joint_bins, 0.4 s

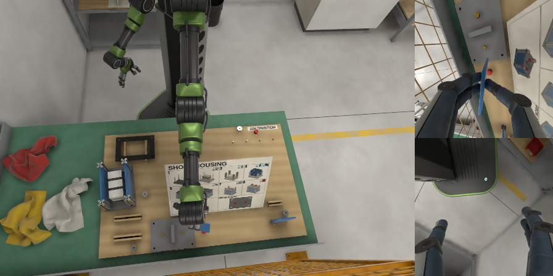R joints 1 -28 84 0 -95 -1, 128 -221 685, 0 0 -100, 100 0 0, 126, tips 0 -75 146, 12 74 147, -12 74 147. L joints 42 50 39 -11 -111 -16, 551 679 996, 21 20 -96, -86 -43 -28, 0, tips 0 8 144, 12 -9 146, -12 -9 146. Torso joints 740. Base. Camera 667 739 2075, -35 -22 -91, -64 77 7

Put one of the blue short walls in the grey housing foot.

128 128 128 128 128 128 255 128 128 128 128 128 128 128 128 128 107 129 132 80 128 45 0 128 128 128 128 128 128 128 128 128 128 128 128 128
